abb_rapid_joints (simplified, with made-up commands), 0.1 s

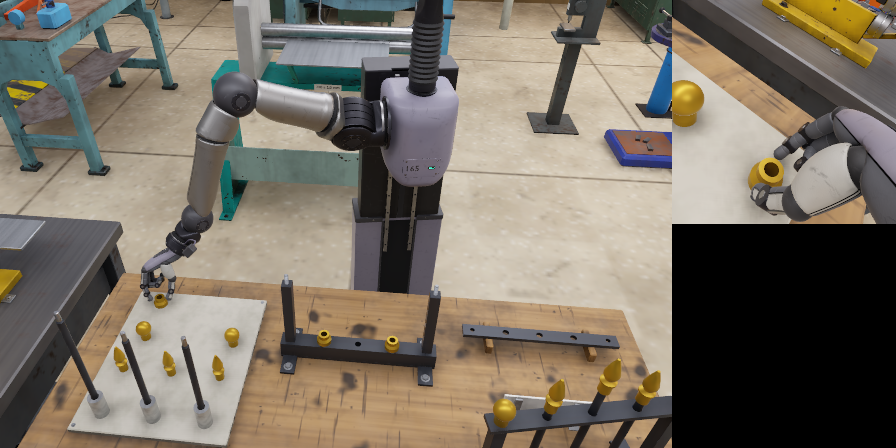R joints 153 56 -55 101 -10 25 39, 286 -616 23, 43 -1 -90, -3 -100 0, 17, tips 13 19 104, 13 60 105, 5 37 62, -8 34 56. Torso joints 829. Base. Camera 1177 -276 906, -79 6 -61, 7 100 0
MoveAbsJ [152.8,55.9,-54.7,100.8,-10.3,24.6,39.0], v10, fine, tool0;
g_MoveTo 16.7;
Set_thumb [12.6,18.8,104.1];
Set_index [13.0,59.5,105.5];
Set_middle [5.1,36.7,62.1];
Set_ring [-8.1,34.0,55.7];
Set_torso [828.6];
Set_base [0.0,0.0,0.0];

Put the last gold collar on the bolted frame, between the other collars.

g_MoveTo 11.7;
Set_thumb [12.6,22.0,104.1];
Set_index [13.0,54.7,105.5];
Set_middle [5.0,36.8,61.6];
Set_ring [-8.1,34.0,55.8];
